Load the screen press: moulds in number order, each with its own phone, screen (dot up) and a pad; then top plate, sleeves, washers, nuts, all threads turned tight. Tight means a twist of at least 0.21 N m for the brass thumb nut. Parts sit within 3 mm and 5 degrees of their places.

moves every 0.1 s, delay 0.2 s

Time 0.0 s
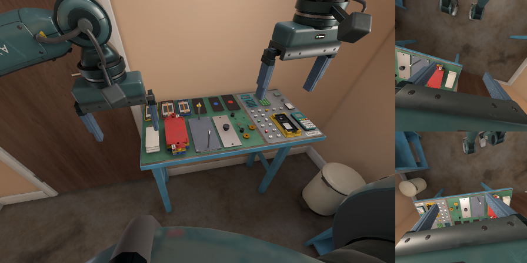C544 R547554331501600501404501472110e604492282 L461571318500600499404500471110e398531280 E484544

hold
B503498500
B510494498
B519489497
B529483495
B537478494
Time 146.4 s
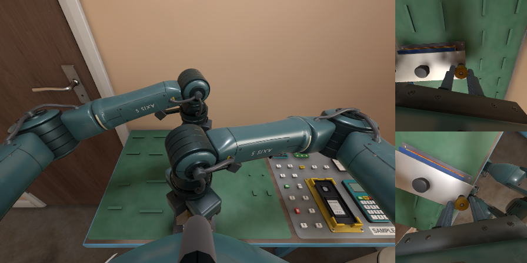C543 R497605289499600500565500424037e569560309 L497603335500600500531500595028e428560308 E500543

R500500499499445500500 L500501500500555500500
R501500500499444500500 L500501500500556500500
R500500500500444500500 L500501500501556500500
R500500500500445500500 L500500500501555500500
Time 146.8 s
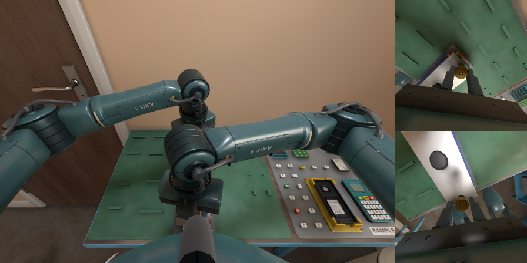C543 R497605289500600499599500489037e568557310 L497604335500600500588500548027e427558309 E500543

R500500500499445500500 L500500500501556500500
R501500500499444500500 L500501500501556500500
R501500500499445500500 L500501500501555501500
R500500500499444500500 L500501500501556501500
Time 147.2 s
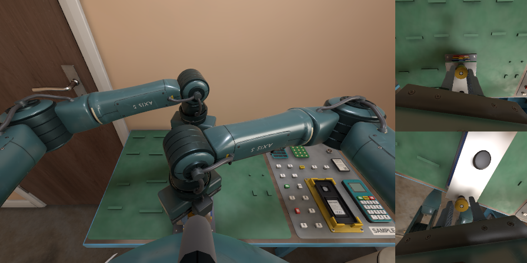C543 R497605289500600500575500566037e568555311 L497604335500600500594500467027e427555309 E500543

R500500500500444500500 L500501500500556501500
R500500500500445500500 L500501500500556501500
R500500500499445500500e500491501 L500501500501556500500
R500500501499444500500 L500501500501556500500
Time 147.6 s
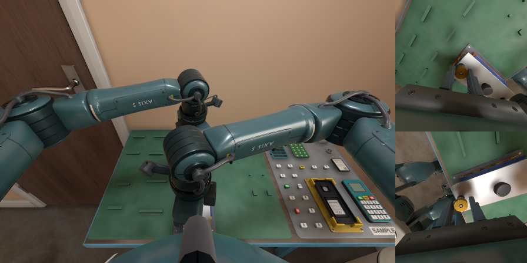C543 R497605289501600500501500600037e569552311 L497604335500600500539500408027e427553309 E500543

R500500501499444500500 L500501500501556501500
R500500500499444500500 L500501500501556501500
R500500500499445500500 L500501500500555500500
R500500500500444500500 L500501499500556500500
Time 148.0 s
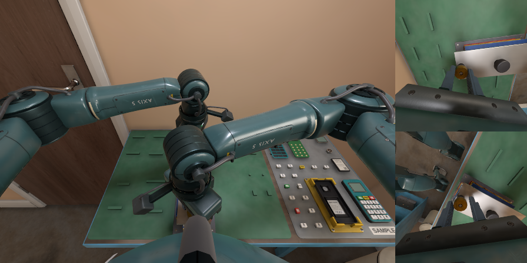C543 R497605289500600500427500568037e568549311 L497604335500600500458500409027e426551309 E500543

R500500500500444500500 L500501499500556500500
R500500500499444500500 L500501499500557500500
R500500499499444500500 L500501499501556501500
R500500500499444500500 L500501499501555501500
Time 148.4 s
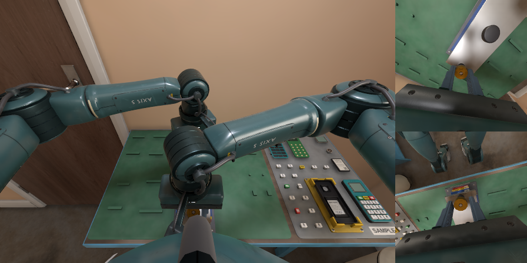C543 R497605289500600501400500491037e569547311 L497604335500600500405500470027e426550309 E500543

R500500500500444500500e498491500 L500501499500556501500
R500500500500445500500 L500501499500556501500
R500499499499448500500 L500501499500553501500
R500499500499453500500 L500501499500547501500
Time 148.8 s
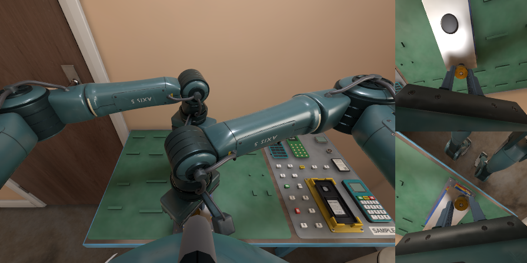C543 R497605289499600501440500420037e569545311 L497604335500600500414500551027e426549310 E500543

R500500501500471500500 L499501499500529501500
hold
hold
hold
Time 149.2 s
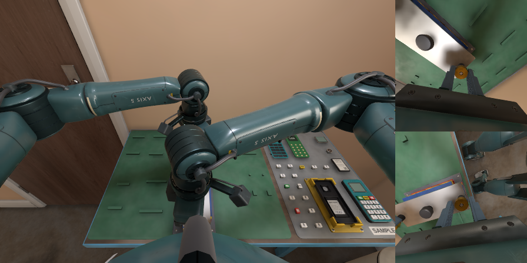C543 R497605289499600500491500400037e569544311 L497604335501600500453501588027e426548310 E500543

hold
R500500499
hold
R499500499
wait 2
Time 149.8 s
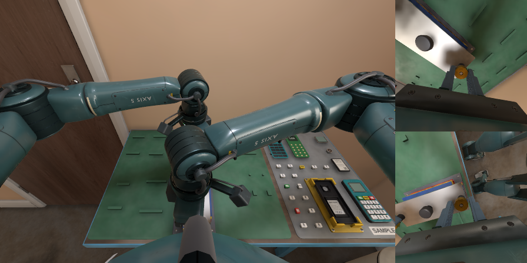C543 R497605289499600500490500400037e569544311 L497604335501600500454501589027e426548310 E500543

hold
hold
hold
hold
